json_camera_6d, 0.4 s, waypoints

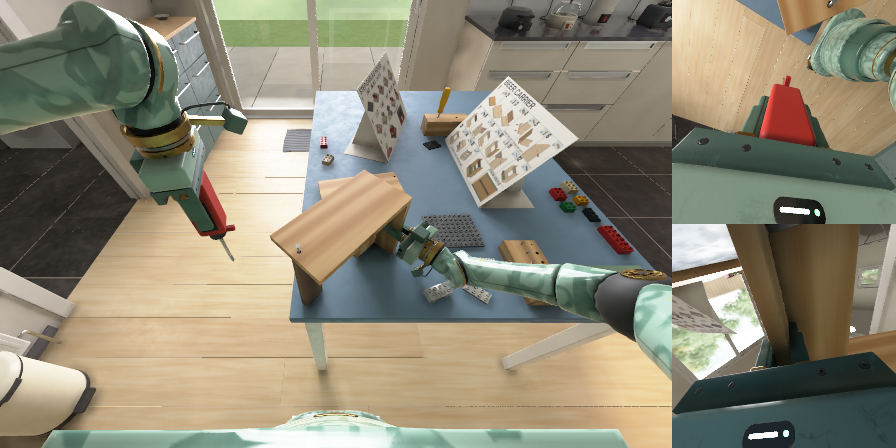R 138 -4 687, -72 -54 44, -69 55 -46, 15. L -208 -20 402, -2 64 77, 23 75 -62, 42. Base. Head 0 50. Camera 630, 0 -64 -77
{"right": {"position": [0.138, -0.004, 0.687], "rotation": [-0.008, 0.639, 0.769, -0.694, 0.550, -0.465], "gripper": 0.015}, "left": {"position": [-0.208, -0.020, 0.402], "rotation": [0.972, -0.170, 0.161, 0.234, 0.748, -0.621], "gripper": 0.042}, "base": [0.000, 0.000, 0.000], "head": [-0.001, 0.874]}

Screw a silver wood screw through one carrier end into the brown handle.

{"right": {"position": [0.138, -0.004, 0.687], "rotation": [-0.007, 0.639, 0.769, -0.695, 0.550, -0.463], "gripper": 0.000}, "left": {"position": [-0.127, -0.062, 0.347], "rotation": [0.891, -0.342, 0.298, 0.453, 0.689, -0.566], "gripper": 0.032}, "base": [0.000, 0.000, 0.000], "head": [-0.002, 0.874]}
